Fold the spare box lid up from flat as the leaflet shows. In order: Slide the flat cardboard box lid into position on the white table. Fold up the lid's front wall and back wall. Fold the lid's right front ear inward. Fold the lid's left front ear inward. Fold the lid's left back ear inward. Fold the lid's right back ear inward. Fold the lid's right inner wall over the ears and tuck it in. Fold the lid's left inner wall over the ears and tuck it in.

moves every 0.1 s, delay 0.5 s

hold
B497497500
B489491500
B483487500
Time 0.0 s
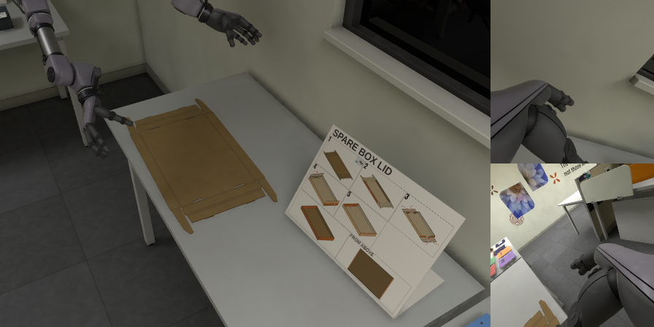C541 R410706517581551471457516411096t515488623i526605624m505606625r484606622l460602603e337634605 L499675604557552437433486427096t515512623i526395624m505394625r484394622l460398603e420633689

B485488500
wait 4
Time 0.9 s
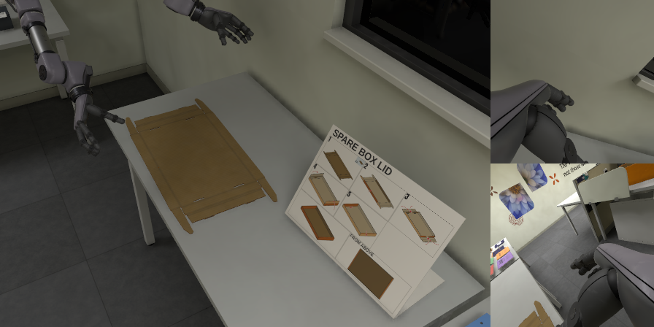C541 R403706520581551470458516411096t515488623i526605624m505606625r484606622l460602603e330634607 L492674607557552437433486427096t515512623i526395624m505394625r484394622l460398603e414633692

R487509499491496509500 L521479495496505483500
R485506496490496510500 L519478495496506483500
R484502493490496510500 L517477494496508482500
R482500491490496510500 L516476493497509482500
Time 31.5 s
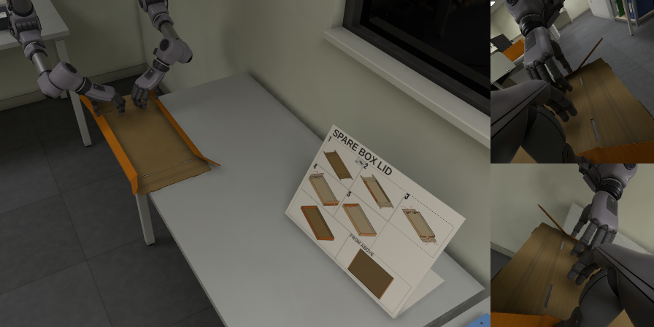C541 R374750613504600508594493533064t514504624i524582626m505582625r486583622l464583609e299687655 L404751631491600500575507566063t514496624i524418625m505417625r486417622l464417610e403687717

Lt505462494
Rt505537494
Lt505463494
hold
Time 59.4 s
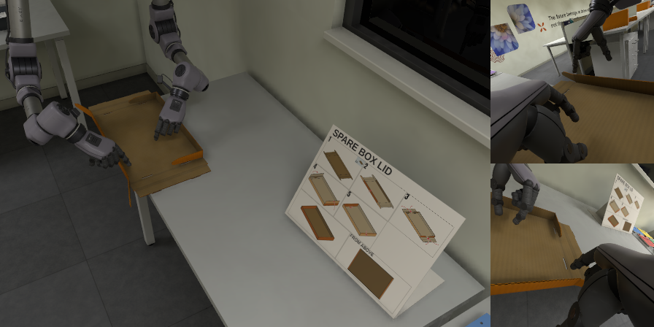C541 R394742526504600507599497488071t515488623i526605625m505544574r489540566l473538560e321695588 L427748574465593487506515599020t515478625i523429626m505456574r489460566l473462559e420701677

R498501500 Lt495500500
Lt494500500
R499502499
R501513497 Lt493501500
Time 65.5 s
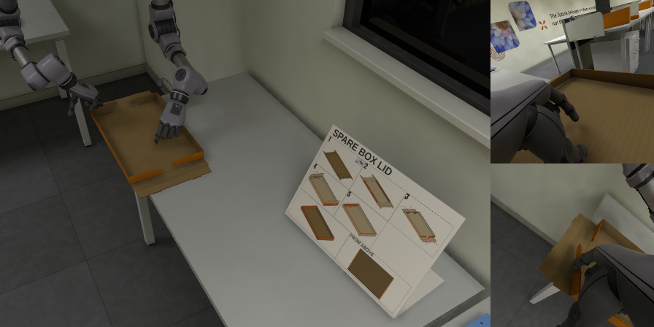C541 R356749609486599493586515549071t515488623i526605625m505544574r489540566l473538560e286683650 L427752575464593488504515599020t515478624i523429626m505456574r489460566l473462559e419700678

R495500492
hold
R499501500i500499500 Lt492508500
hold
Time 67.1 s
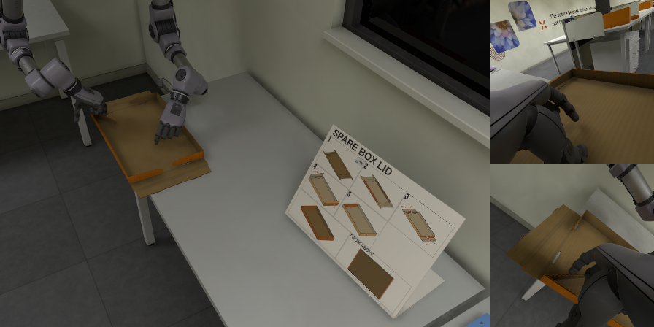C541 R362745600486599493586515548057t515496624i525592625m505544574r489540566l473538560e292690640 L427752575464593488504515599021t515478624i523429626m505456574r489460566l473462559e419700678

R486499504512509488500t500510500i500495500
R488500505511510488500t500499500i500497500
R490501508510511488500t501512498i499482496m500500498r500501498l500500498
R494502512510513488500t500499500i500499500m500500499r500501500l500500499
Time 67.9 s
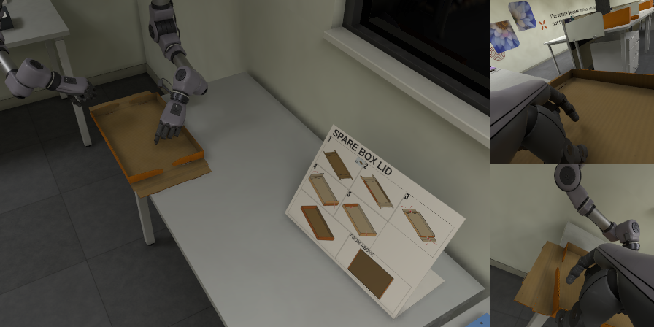C541 R356737609517596521592477531025t515517624i523572625m505544574r489540566l473538560e272677639 L427752575464592488504515599021t515479624i523429626m505456574r489460566l473462559e419700678

R504507522505518490500 Lt493507501
R503508521504517490500
R503510521503516491500
R503512520503514492500
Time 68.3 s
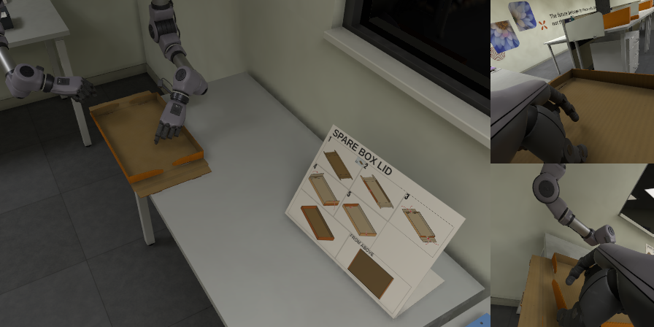C541 R356738616539588527590458506022t515521624i523571626m505544574r489540566l473538560e270671649 L427752575464592488504515599021t515479624i523429626m505456574r489460566l473462559e419700678

R503514520502514493500
R503516519502514493500
R504517520502513494500
R503514515501510496500
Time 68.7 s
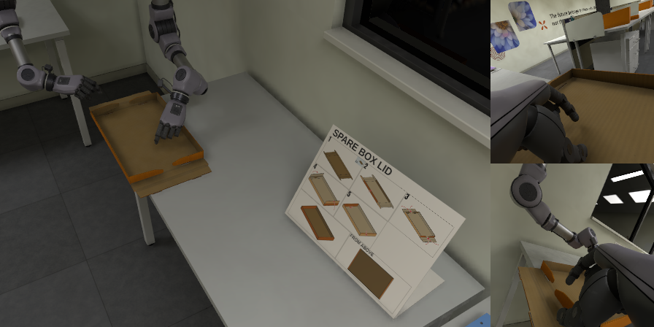C541 R358741624558579520581445481021t515521625i523571626m505544574r489540566l473538559e278668665 L427752575464593488504515599021t515478624i523429626m505456574r489460566l473462559e419700678

hold
Lt492508500
hold
hold
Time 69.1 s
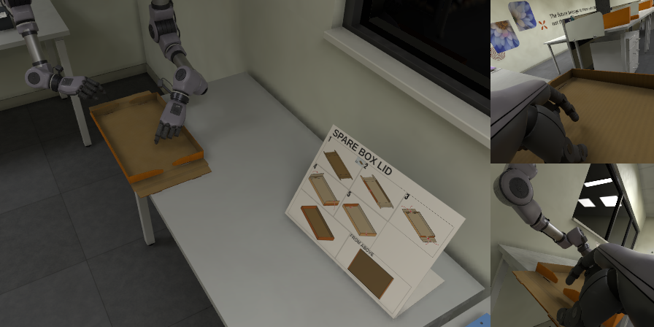C541 R360746632569572510570438464021t515521625i523571626m505544574r489540566l473538559e289666676 L427752575464593488504515599020t515478624i523429626m505456574r489460566l473462559e419700678

hold
hold
R499501501 L498510503
hold
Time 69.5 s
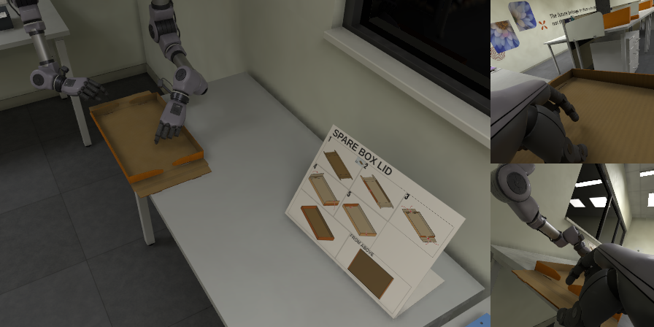C541 R361749634571570505565436459021t515521625i523571626m505544574r489540566l473538559e295667678 L427752575464593488504515599021t515478624i523429626m505456574r489460566l473462559e419700678

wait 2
R500511500
R501521497
R508517486
R513504477
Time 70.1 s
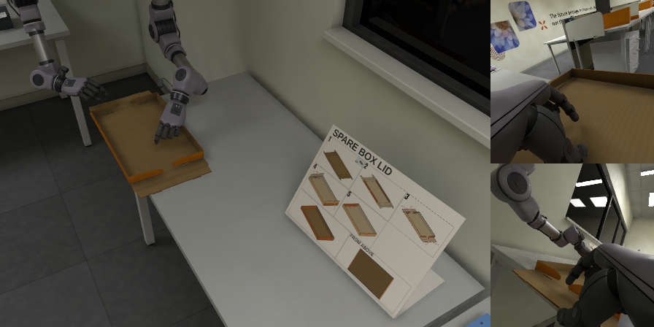C541 R361749634571570506566437459021t515521625i523571626m505544574r489540566l473538559e295667678 L427752575464593488504515599021t515478624i523429626m505456574r489460566l473462559e419700678

R512488480502500504500
R507478490503500507500
R505476494503501507500
R506480493502501506500t499504499 Lt494508501
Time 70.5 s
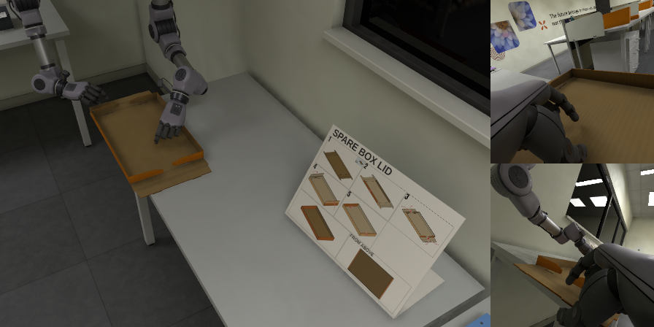C541 R361754633571570506565437459021t515521625i523571626m505544574r489540566l473538559e296670676 L427752575464593488504515599021t515478624i523429626m505456574r489460566l473462559e419700678

R506483492502500506500t500505499
R507484490502500506500t500506499
R509483486503500507500t501506500 Lt494509501
R511483483503500508500t501507500
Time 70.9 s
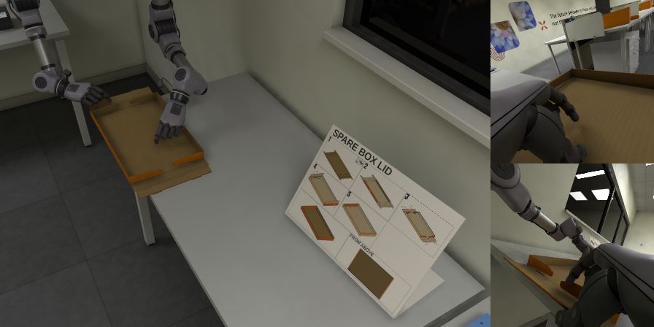C541 R365749627567574508569442457025t515518625i523571626m505544574r489540566l473538559e296671676 L427752575464593488504515599020t514477624i523429626m505456574r489460566l473462559e419700678

R511485482503500507500t501508499 Lt495509501
R510489483502500506500t501509499
R509493486502500505500t500510498 Lt495509501
R508496487501500504500
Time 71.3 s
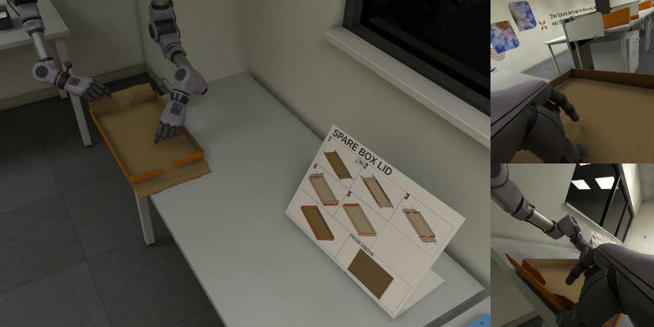C541 R368743623560579510574450455024t514518624i523571626m505544574r489540566l473538559e294667678 L427752575464593488504515599020t514477624i523429626m505456574r489460566l473462559e419700678

R507499488501500503500 Lt495510501
R506501489501500503500t500507499
R506503491501500503500
R505504491501500503500t498509499
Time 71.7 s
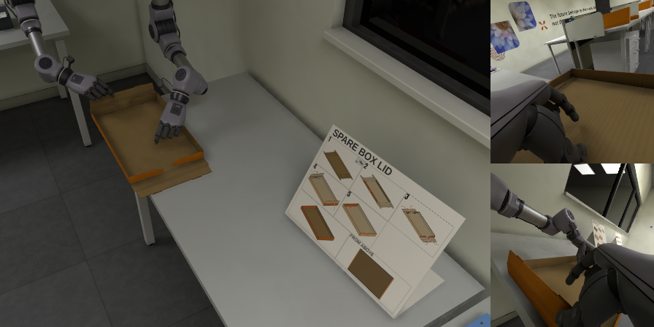C541 R372738616552585513579459454024t515519625i523571626m505544574r489540566l473538559e292668676 L427752575464593488505515599020t515477624i523429626m505456574r489460566l473462559e419700678

R505506492501500503500
R505508493501500503500t496510499 Lt495511501
R505509495500499503500t495511498
R504510496500499503500t494511498
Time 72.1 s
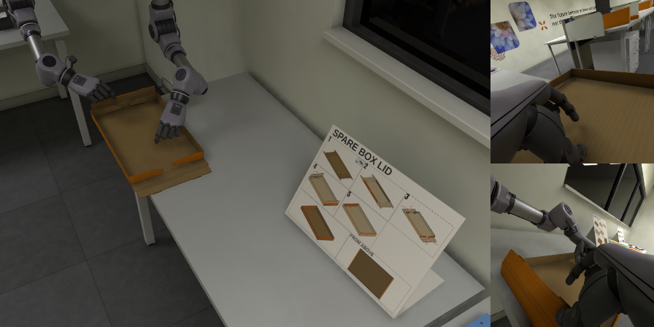C541 R375738612547587515580464452023t517519624i523571626m505544574r489540566l473538559e292671673 L427752575464593488505515599020t515477624i523429626m505456574r489460566l473462559e419700678

R503510497500500503500t494510498
R502510498501501502500t494509498 Lt496511501
R502510498501502502500t493508499
R501510499500502503500
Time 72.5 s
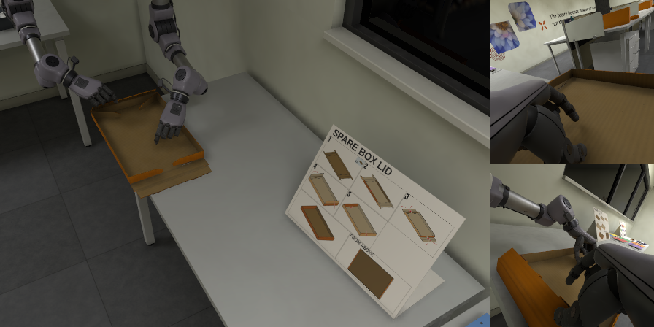C541 R376739610543588517582469451023t519520625i523571626m505544574r489540566l473538559e292674670 L427752575464593488505515599020t515477624i523429626m505456574r489460566l473462559e419700678

R500508500500502502500t495501500 Lt495511501
Rt497497500
Rt497494501
Rt498492501
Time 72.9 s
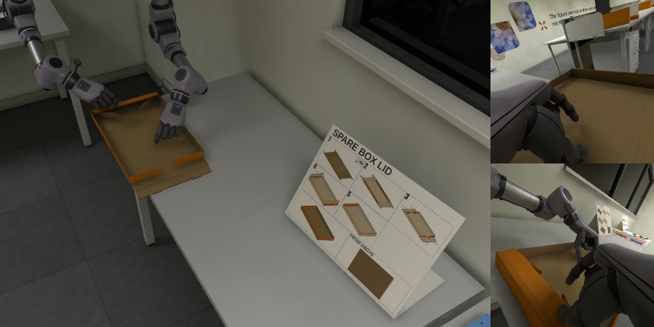C541 R377742609539590518583474450016t516527623i523571626m505544574r489540566l473538559e292676668 L427752575464593488505515599020t515478624i523429626m505456574r489460566l473462559e419700678

Rt498491502 L497507504t497505501i500502500
R499504502500499500500t498489502 L497493504t499498501i500505500
Rt498488502 L496478507500500500500t499497500
Rt498487502 L491472523500496500500t501495499i500504499
Rt498485502 L484479543501492500500t502484496i499514496m500500498r500500498l500500498
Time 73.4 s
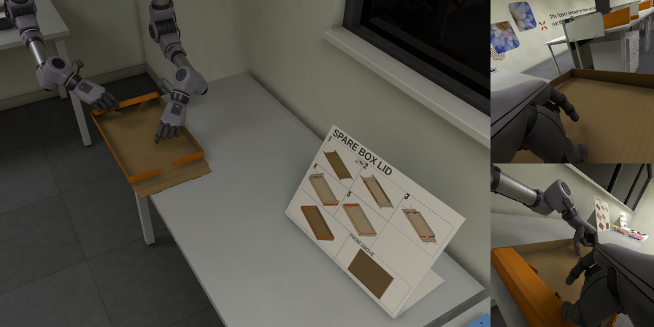C541 R377744608537591518582476448012t513531623i523571626m505544574r489540566l473538559e294676668 L427752575464593488505515599021t516478624i523429626m505456574r489460566l473462559e419700678

Rt498485502 L479488556503490501500t500498500i500499500m500501500r500501500l500500501
Rt498485501 L479491555503490501500i501496501m500500501l500500501
Rt498485501 L481492550503491501500m500500501r500500501l500500501
R499505501t497486501 L481494545503491501500
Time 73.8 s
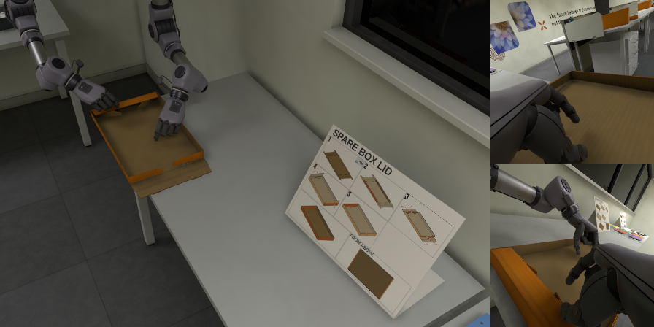C541 R377743608537591518582476448013t514529623i523571626m505544574r489540566l473538559e294677668 L426748576464593488505515599018t514477625i522433626m505456574r489460566l473462559e418701679

Rt496487501 L481496542504491501500
R498505501 L481498541504491501500
R499505501 L482500537504492501500
R499505501t495490500 L482503535504492501500
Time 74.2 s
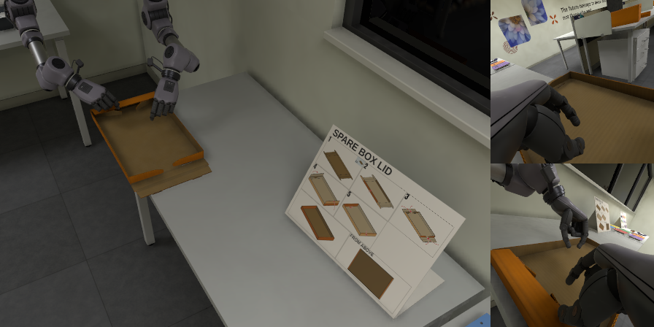C541 R377743608538591518582476448018t516524624i523571626m505544574r489540566l473538559e294677668 L419741595466593486492512599010t515471624i522435625m505457574r489460566l473462560e408695700

L483505532505492502500
Rt495492500 L484508530505492502500
Rt494492500 L485510527505492502500
Rt494493500 L486511525505493501500
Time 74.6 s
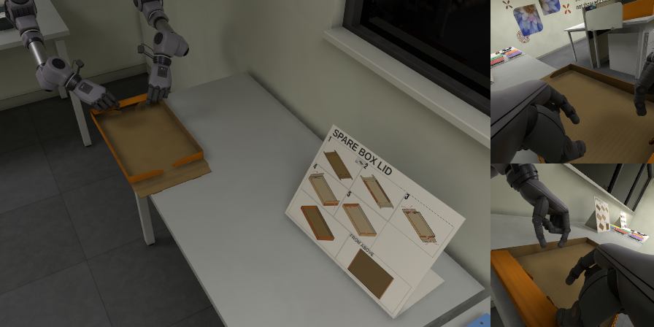C541 R378743608538591518582476448022t516520625i523571626m505544574r489540566l473538559e294677668 L412739613467593486479507598013t515473624i522433625m505457574r489460566l473462560e397684718

L491507515503496501500
Rt494494500 L496503505
hold
Rt494494500
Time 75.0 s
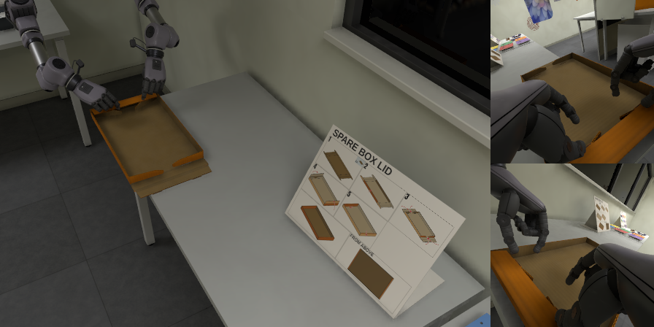C541 R378743608538591518582476448024t516519625i523571626m505544574r489540566l473538559e294677667 L405740627466593488468500595013t515473624i522433625m505457574r489460566l473462560e388673727

R498504501t494495500
R499503500
R499501500
R500500499t495496500
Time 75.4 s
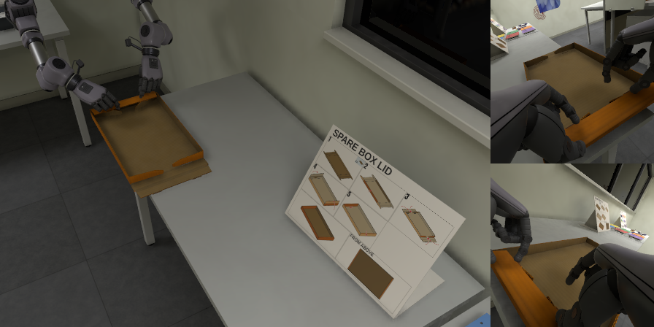C541 R378743608537591518582476448023t516519624i523571626m505544574r489540566l473538559e294677667 L401743633466593490462496592013t515473624i522433625m505457574r489460566l473462560e383667730

R500499500
Rt498498500
Rt499500500
hold
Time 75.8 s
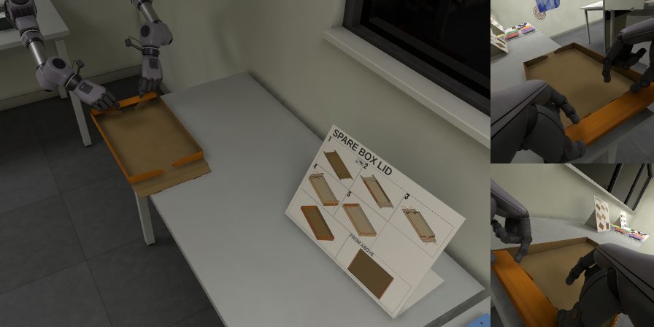C541 R378743608537591518582477448023t514519624i523571626m505544574r489540566l473538559e294677667 L401743633466593490462495592013t515473624i522433625m505457574r489460566l473462560e383667730

Rt500501500
Rt501502500
Rt502502500i500498500 L500501501
Rt503506500i500497500 L498503502
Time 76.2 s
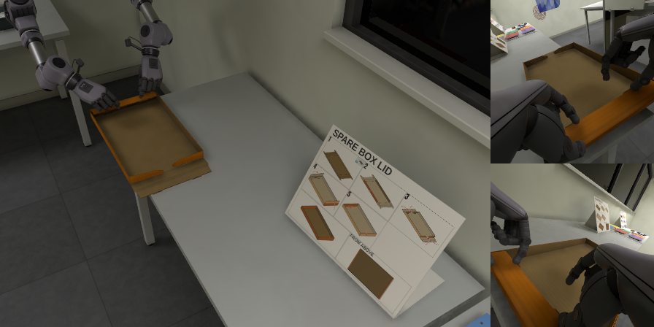C541 R378742607537591518582476448025t512517624i523571626m505544574r489540566l473538559e294677667 L401743633466593490462495592013t515473624i522433625m505457574r489460566l473462560e383667730

R500502501t502502500i500499500 L496506504
Rt502512498i499489497m500500499r500500498l500500499 L497510503
Rt502522494i498478493m500500497r500500497l500500497 L499514501
Rt503528491i498474490r500500497 L499517500502500499500
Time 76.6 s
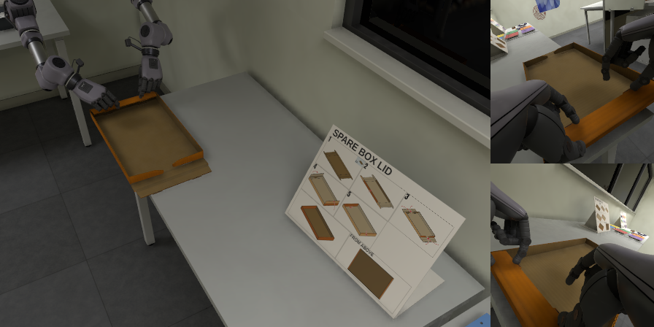C541 R378742607537591518582476448024t512518624i523571626m505544574r489540566l473538559e294677667 L401743633466593490462495592013t515473624i522433625m505457574r489460566l473462560e383667730

R499501501500501500500t500493502i501510503m500500501r500500501l500500501 L498519502504500498500
R496499504502504504500 L498521502507500498500i500497502
R491497507504508507500t499485504 L499519501508500497500i500496502
R486498513506511509500m500500501r500500501l500500501 L499510499
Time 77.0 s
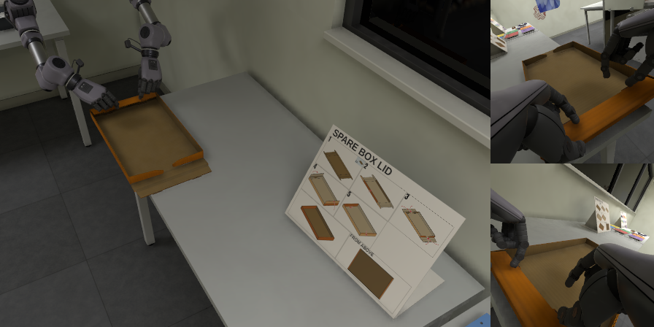C541 R378743607537591518582476449012t515527623i522563624m505544574r489540565l473538559e294677667 L400746634466593490461496592013t515473624i522434625m505457574r489460566l473462560e382667730

R483501518508513509500 L499505500503500499500
R486505518509512509500 Li500501500
R490507512508510509500 Lt501497499
R496511506506509508500 Lt501496499
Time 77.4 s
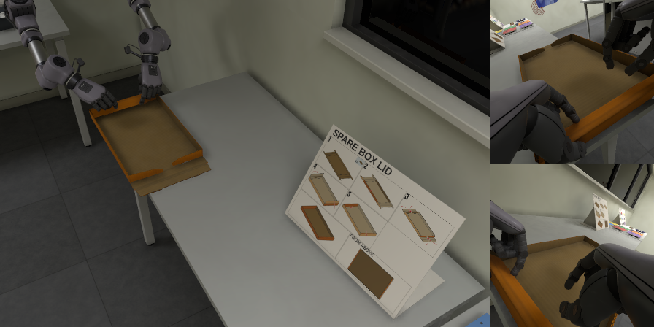C541 R377742608535592518581480445012t516528624i522566625m505544574r489540565l473538559e293676668 L400752634468594494461492592015t515475625i522432626m505457574r489460566l473462560e382669727

R499515502505507507500
R501521501504505507500 Li500502500
R501523500502503507500 Lt500492498i499509498m500500499r500500498l500500499
R500516501501502505500 Lt501486497i499514496m500500497r500500497l500500497
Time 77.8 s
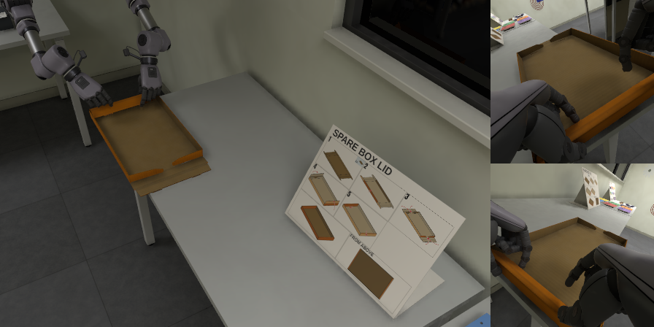C541 R371743614526594523572497431017t515524624i522568626m505544574r489540566l473538559e290670673 L400753634469595497461490591017t515476625i522432626m505457574r489460566l473462560e381670725

Lt502482496i499517495r500500497
Lt501483496i499514496m500500497r500500497l500500497
Lt501485496i499512496m500500497r500500497l500500498
Lt500488497i499508497m500500497r500500497l500500498
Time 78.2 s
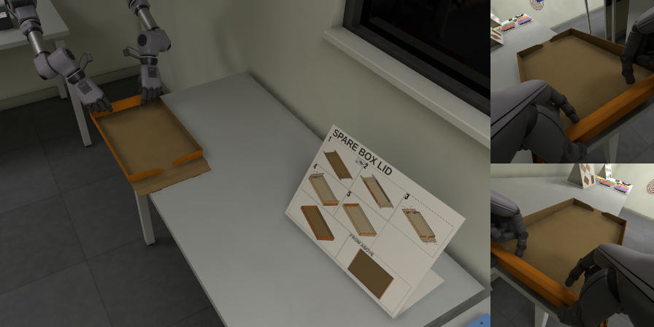C541 R370751615519595527565509424017t515524624i522568626m505544574r489540566l473538559e293671674 L400753633469595497461490591016t515476624i522432626m505457574r489460566l473462560e381670725

Rt500502500i500499500 Lt501486497i499510497m500500497r500500497l500500498
R499502501500500501500t500506500i500496500 Lt502474491i498522491m500500497r500499498l500499498
R499502501501501501500 L499501500t504460482i497534482m500500497r500499498
Rt500500499i499495500 L499501500501501500500t505460481i497535481m500500497r500499498l500499498
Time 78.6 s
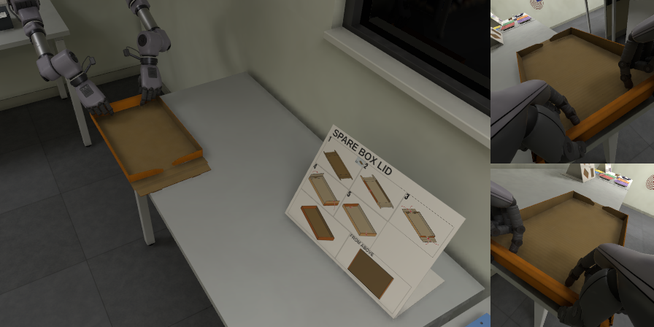C541 R370753615517595527563510423017t515524624i522568625m505544574r489540566l473538559e296672674 L400753634469595497461490591012t515474624i522437625m505457571r489460562l473462556e381670725

R499502501501500502500i499494500 Lt505460481i497535480r500499498
Ri499494500 L500500500501500501500m500499498l500499498
R499501501t501500500i499493499 L500500500502500501500r500499499
R500501501i499493499 L501500500
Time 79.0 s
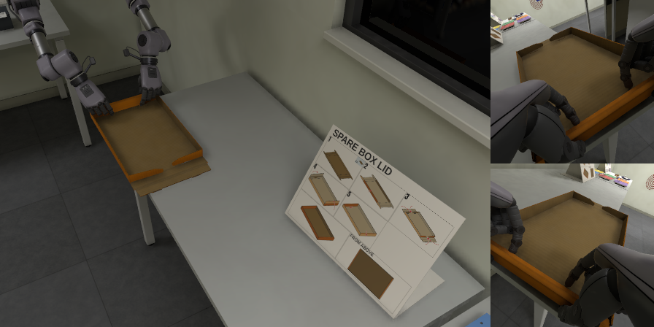C541 R370753615517595527563510423015t515526625i522568626m505544574r489540566l473538559e296672674 L400753634469595498461490591010t515472624i522438624m505456567r488459559l473462553e381670725

R502501501t500500501i500494499 L502500499501502500500
R503501501500501500500t500510498i500493497 L503500499
R503501500t501527492i498479490m500500497r500500497l500500498 L504500499500502501500
R503500500500501500500t504541483i498469481 L504500500500502501500
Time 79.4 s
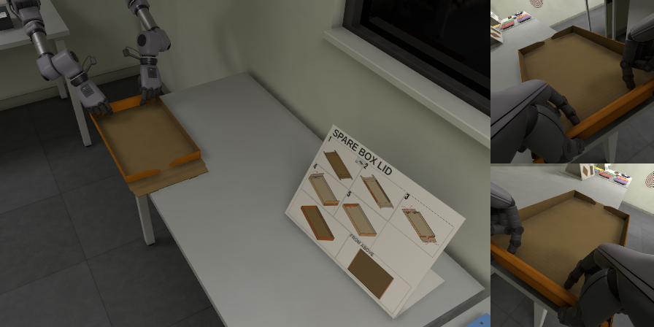C541 R370752615516595527562512423015t515523624i522563626m505544574r489540566l473538559e296672674 L400753634469595498460489591009t514470623i522437625m505456564r488458557l472461551e380670725

Rt504542481i497467479m500500497r500500497l500500497 L503501500
R502500500t504542480i497465478m500500497r500500497
Rt505537482i497466478m500500497l500500498 Lt506465482i497533481m500499499l500499500
Rt505533484i497467479m500500497r500500497l500500498
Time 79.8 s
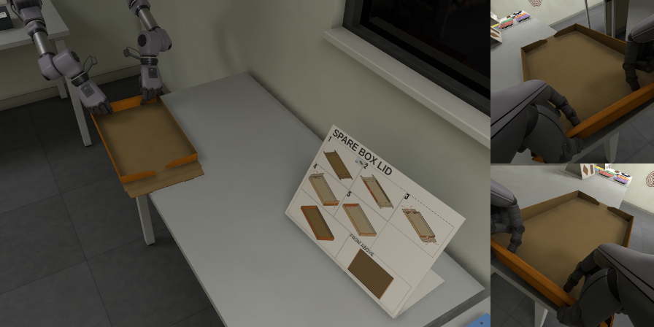C541 R371753616516595527562512422011t515524624i521557624m505544574r489540566l473538559e297672675 L401753634469595499461488591006t513469623i522440624m505456563r488457556l472460551e381671725

Rm500500497r500501497l500500498 Li497532481
hold
Rt505535482m500500497r500501497l500501498
R500500499
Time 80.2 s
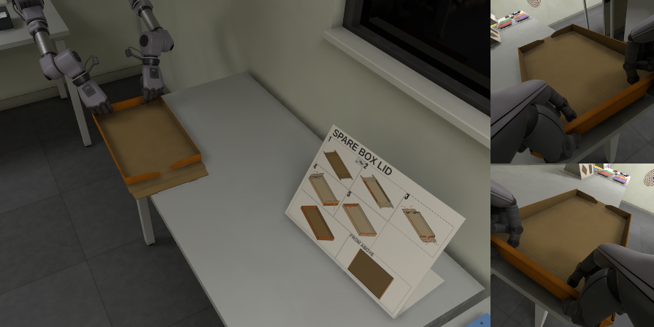C541 R371753616516595527561512422000t515534622i521553623m505544570r489540562l473538556e299672676 L402753634469595500462488592000t514462621i521444623m505455563r488457556l472460551e384672725

hold
Rm500501498r500501499l500501498
hold
hold
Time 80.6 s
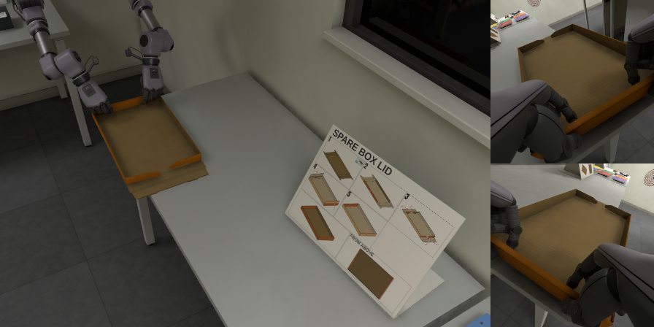C541 R372753616516595527561512422000t514533623i521552624m505544566r488541558l473538554e299672676 L402753634469595500462488592000t514463622i521445623m505455563r488457556l472459551e384672725

R500500501499500499500t503519493i499483491 L500500500499502500500t503482493i499517492
R499500502t499500500i500499500m500499501r500499500l500500501 L500500500497503499500t500501500i500501500
R499500503498500498500t500499500i500501500 L499499500496503499500i500499500
R500499503497500497500 L498499500496502500500
R500500503498501496500t500500499i500500499 L498500500496501501500t500499499i500500499
